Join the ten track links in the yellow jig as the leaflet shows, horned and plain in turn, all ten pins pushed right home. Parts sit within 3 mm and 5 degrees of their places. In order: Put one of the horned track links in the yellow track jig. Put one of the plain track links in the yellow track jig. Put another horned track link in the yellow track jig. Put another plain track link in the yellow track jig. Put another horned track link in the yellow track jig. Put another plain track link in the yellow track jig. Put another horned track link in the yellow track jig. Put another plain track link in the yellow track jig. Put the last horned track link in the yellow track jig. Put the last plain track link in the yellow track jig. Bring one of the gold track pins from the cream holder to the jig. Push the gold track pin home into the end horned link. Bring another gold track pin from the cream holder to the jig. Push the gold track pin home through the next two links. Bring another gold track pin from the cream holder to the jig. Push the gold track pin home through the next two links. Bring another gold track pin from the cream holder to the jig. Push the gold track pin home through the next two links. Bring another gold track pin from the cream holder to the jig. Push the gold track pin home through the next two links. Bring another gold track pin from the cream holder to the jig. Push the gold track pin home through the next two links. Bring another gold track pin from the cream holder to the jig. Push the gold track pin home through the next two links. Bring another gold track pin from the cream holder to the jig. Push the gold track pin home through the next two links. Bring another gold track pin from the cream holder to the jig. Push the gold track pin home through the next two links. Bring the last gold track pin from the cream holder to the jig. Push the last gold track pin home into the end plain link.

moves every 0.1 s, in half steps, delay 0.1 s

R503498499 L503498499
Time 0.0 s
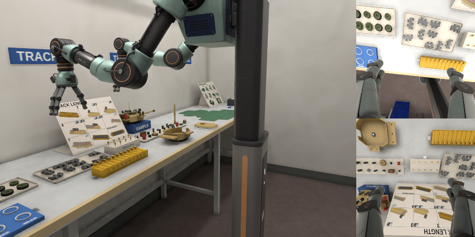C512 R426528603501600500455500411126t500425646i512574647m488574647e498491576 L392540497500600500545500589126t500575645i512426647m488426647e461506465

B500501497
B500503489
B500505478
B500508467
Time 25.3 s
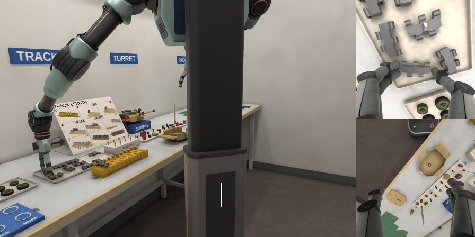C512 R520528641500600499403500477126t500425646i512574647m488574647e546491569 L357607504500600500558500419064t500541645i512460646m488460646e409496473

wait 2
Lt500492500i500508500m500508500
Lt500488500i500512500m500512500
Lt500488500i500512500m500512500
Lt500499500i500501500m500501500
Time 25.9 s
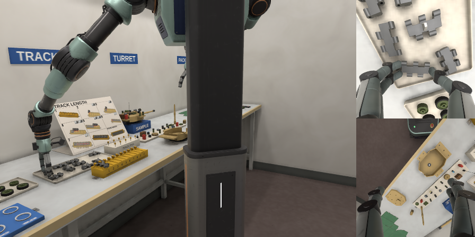C512 R520528641500600499403500477126t500425646i512574647m488574647e546491569 L357607504500600500558500419050t500534646i512465647m488469647e409496473

Lt500495499i500505499m500499500
Lt500491497i500508498m500501499
Li500509498m500503499
Lt500488497i500512498m500507499
Li500513498m500505499
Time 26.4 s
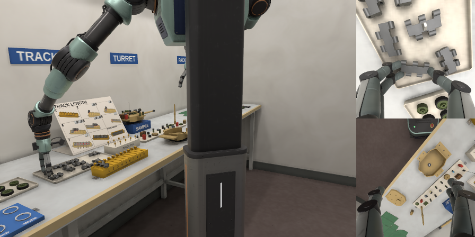C512 R520528641500600499403500477126t500425646i512574647m488574647e546491569 L357607504500600500558500419048t500532645i512464646m488471646e409496473

Li500514498m500503500
L501486498
L501464498
L505438499501508503500
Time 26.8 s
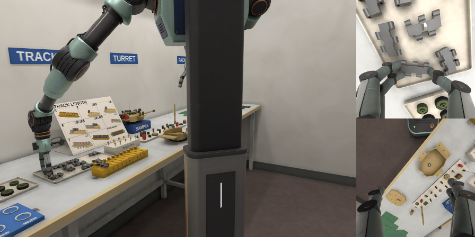C512 R520528641500600499403500477126t500425646i512574647m488574647e546491569 L357606504500600500558500419047t500532645i512464646m488472646e408494470

L517416498502520501500
L541422501500544500500
L567450504499572497500
L582478506499592497500
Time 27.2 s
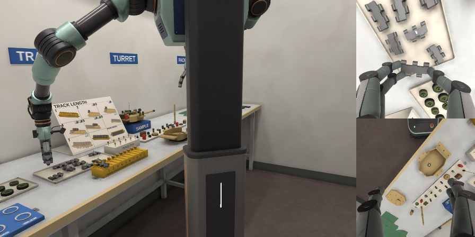C512 R520528641500600499403500477126t500425646i512574647m488574647e546491569 L365591504500600500531500405047t500532645i512464646m488472646e401479457

L586490508499600497500
L586496508499602497500
L585498505499602497500
L586498503501600498500
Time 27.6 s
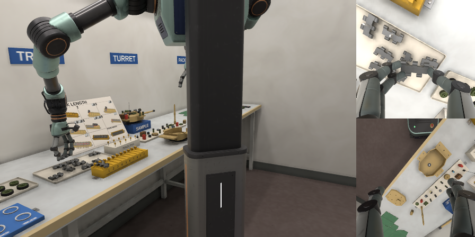C512 R520528641500600499403500477126t500425646i512574647m488574647e546491569 L382590506501600499459499409047t500532645i512464646m488472646e402477452

L585496505501600498500
L587496506501600498500
L587498506499600497500
L585498505499600497500
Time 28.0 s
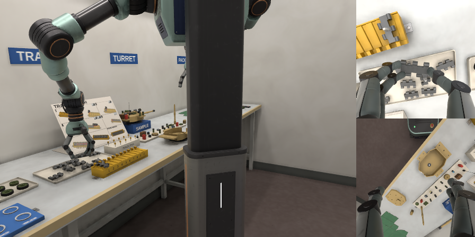C512 R520528641500600499403500477126t500425646i512574647m488574647e546491569 L398590507501600499413501451047t500532645i512464646m488472646e409481447

L584498507501600498500
L584500507501598498500
L582504506499596497500
L564512505499576497500
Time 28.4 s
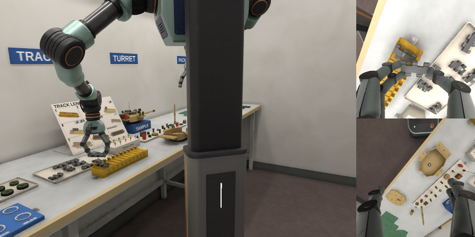C512 R520528641500600499403500477126t500425646i512574647m488574647e546491569 L415591509501600498402502520047t500532645i512464646m488472646e421490443

L536524502501542498500
L514526499500516500500
L504514498500504500500
hold
